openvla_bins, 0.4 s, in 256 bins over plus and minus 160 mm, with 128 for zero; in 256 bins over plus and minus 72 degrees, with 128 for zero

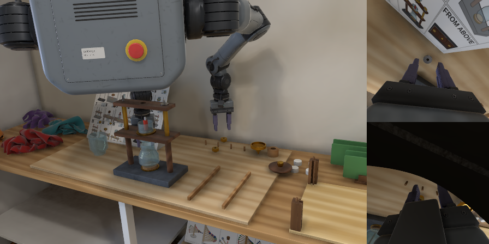R 171 23 1503, 7 94 32, 100 -9 4, 47. L -160 89 1451, 6 94 33, 100 -6 -1, 46. Base. Camera 611, -7 -94 -33

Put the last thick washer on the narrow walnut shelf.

134 132 137 129 133 130 127 128 128 128 128 128 128 124 128 128 128
